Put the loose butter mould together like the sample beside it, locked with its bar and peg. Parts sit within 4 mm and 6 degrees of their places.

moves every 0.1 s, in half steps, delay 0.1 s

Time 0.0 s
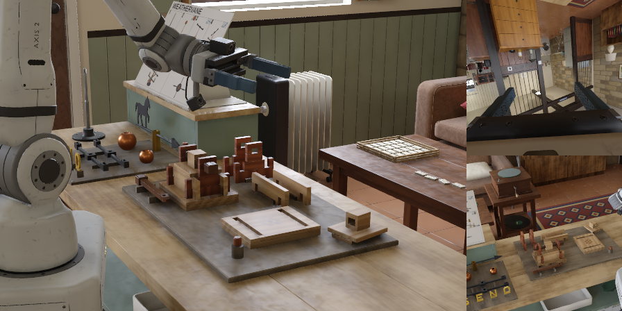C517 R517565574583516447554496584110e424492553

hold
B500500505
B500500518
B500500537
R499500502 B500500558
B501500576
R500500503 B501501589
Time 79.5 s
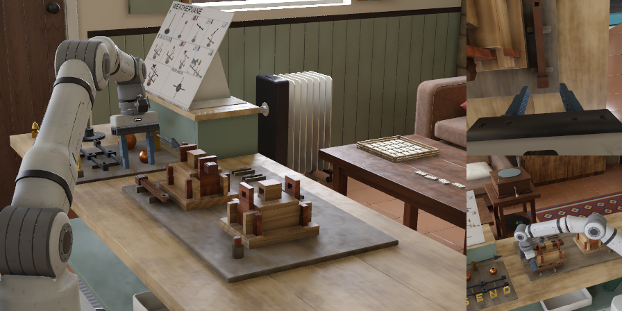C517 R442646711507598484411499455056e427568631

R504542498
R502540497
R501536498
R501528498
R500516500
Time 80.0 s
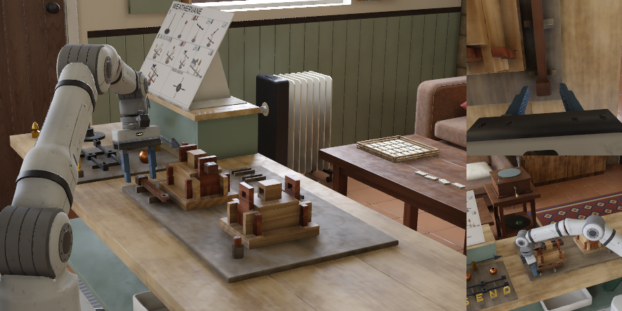C517 R443656711507598484411499455056e427570632

hold
hold
R500498500500500500460
R501498498500500500460
R501500498500500500460
R500500500500500500460
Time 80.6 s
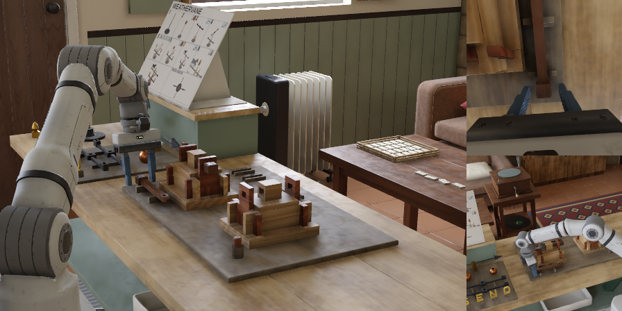C517 R443657711507598484411499455048e427570632

R500500500500500500460
R498500499500500500466
hold
hold
R500496500
R503478490502496501500
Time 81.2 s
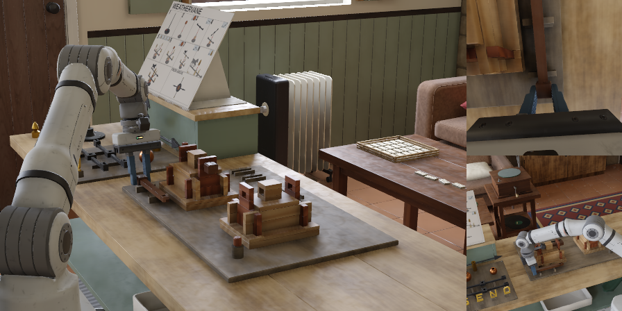C517 R443657710507598484411499455025e427570632

R507458475502490501500
R513450447500478500500
R517454422498466499500
R521458405498458499500
R523460399500454500500
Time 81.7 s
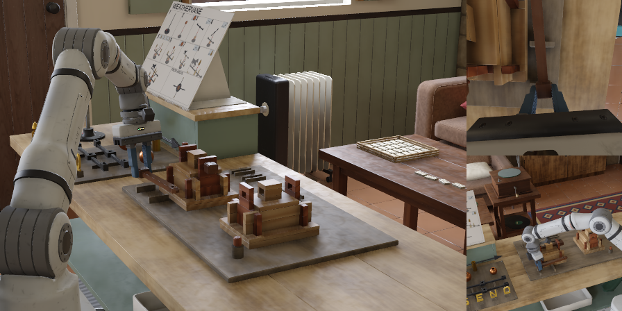C517 R446648701509599486418499442025e427558623

R523464399500454500500
R522464396500454500500
R522464396498454499500
R522464396498454499500
R523464399498456499500
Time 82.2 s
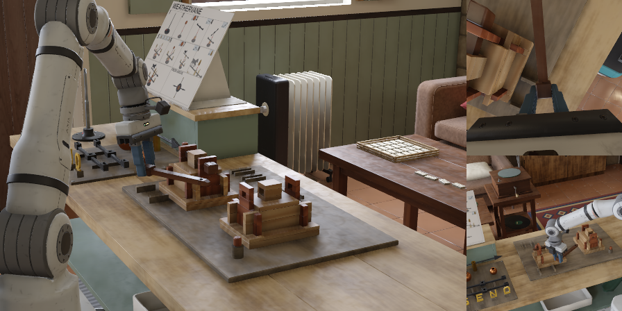C517 R451639674514599492449500414025e426539598

R523464399498456499500
R523464399498454499500
R521466398497454500500
R522468396498456499500
R523472399498456499500
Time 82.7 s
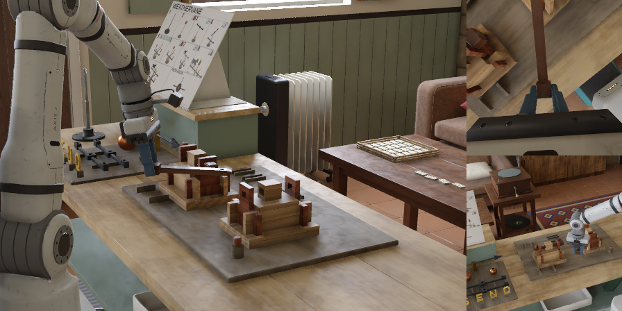C517 R457630648517599498488501401025e422529570

R522478400498456499500
R520486402497456500500
R521500405500458500500
R520516409500460500500
R515540425498466499500
